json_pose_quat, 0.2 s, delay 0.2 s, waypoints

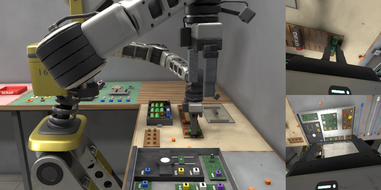R 330 -399 315, 0 0 -100, 0 -100 0, 110. L 428 21 24, -1 1 -100, -13 -99 0, 17. Base. Camera 177 -937 449, 6 96 -27, 100 -7 -3
{"right": {"position": [0.330, -0.399, 0.315], "rotation": [0.000, -1.000, 0.000, 0.000], "gripper": 0.110}, "left": {"position": [0.428, 0.021, 0.024], "rotation": [0.002, -0.998, 0.065, 0.003], "gripper": 0.017}, "base": [0.000, 0.000, 0.000]}

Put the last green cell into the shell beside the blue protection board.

{"right": {"position": [0.329, -0.400, 0.315]}, "left": {"position": [0.420, 0.042, 0.064], "rotation": [0.002, -1.000, -0.024, 0.002], "gripper": 0.000}}
